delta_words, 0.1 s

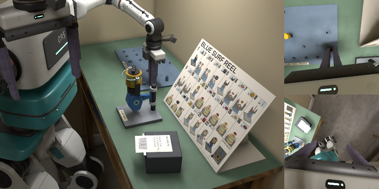R -199 352 560, 0 100 0, -78 0 -63, 128. L 56 730 1174, 0 100 0, 41 0 -91, 12. Base. Camera 757, 1 56 83, 100 -1 0

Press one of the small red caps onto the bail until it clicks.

R right 0 L left 2 up 29 near 14 cw 9 close 12 B500500500
